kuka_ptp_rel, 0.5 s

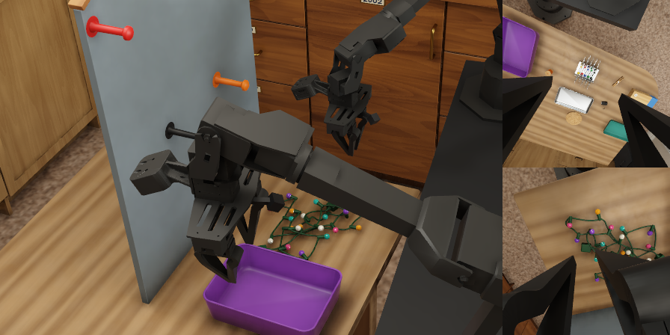R joints 51 19 95 2 65 56, 325 -129 177, -1 3 -100, 9 100 3, 21. L joints -1 -18 85 2 113 2, 301 469 455, -1 -3 -100, -5 100 -3, 66. Camera -33 1136 1177, 32 -72 -62, -93 -35 -8

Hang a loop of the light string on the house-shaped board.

R: PTP_REL {A1 -2.18, A2 10.53, A3 1.89, A4 0.04, A5 -12.51, A6 -0.24}
